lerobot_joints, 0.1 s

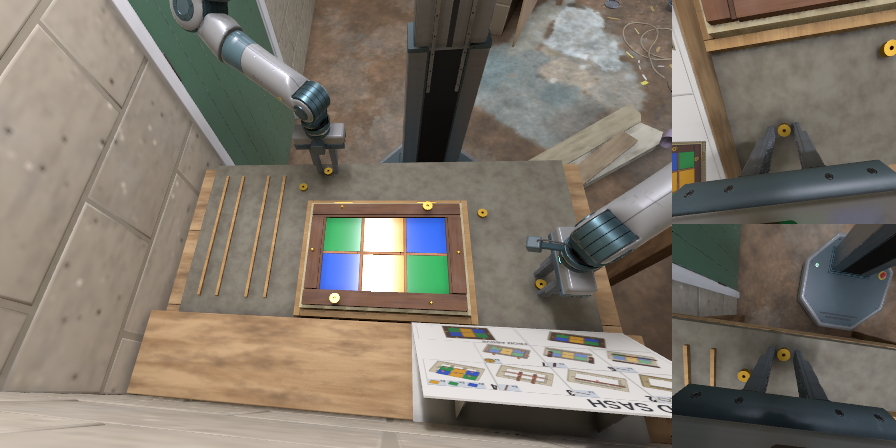R joints 3 61 -53 123 35 -73 58, 288 -346 44, 0 0 -100, 0 100 0, 36. L joints 68 26 -111 75 -104 56 -32, 611 179 44, -1 0 -100, -100 0 1, 35. Torso joints 924. Base. Camera 880 -162 881, -44 -15 -89, -8 99 -13
{"right_j1.pos": 2.6, "right_j2.pos": 60.7, "right_j3.pos": -53.3, "right_j4.pos": 123.4, "right_j5.pos": 35.3, "right_j6.pos": -73.2, "right_j7.pos": 57.9, "right_grip.pos": 28, "left_j1.pos": 68.1, "left_j2.pos": 25.6, "left_j3.pos": -111.5, "left_j4.pos": 75.3, "left_j5.pos": -103.8, "left_j6.pos": 56.0, "left_j7.pos": -32.4, "left_grip.pos": 27, "t1.pos": 923.6, "forward.pos": 0.0, "left.pos": 0.0, "turn_left.pos": 0.0}

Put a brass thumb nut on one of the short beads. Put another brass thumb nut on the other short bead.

{"right_j1.pos": 2.7, "right_j2.pos": 60.4, "right_j3.pos": -53.7, "right_j4.pos": 122.7, "right_j5.pos": 35.0, "right_j6.pos": -72.7, "right_j7.pos": 57.7, "right_grip.pos": 28, "left_j1.pos": 67.7, "left_j2.pos": 25.3, "left_j3.pos": -111.5, "left_j4.pos": 74.8, "left_j5.pos": -104.1, "left_j6.pos": 55.5, "left_j7.pos": -32.4, "left_grip.pos": 27, "t1.pos": 922.6, "forward.pos": 0.1, "left.pos": 0.0, "turn_left.pos": 0.0}
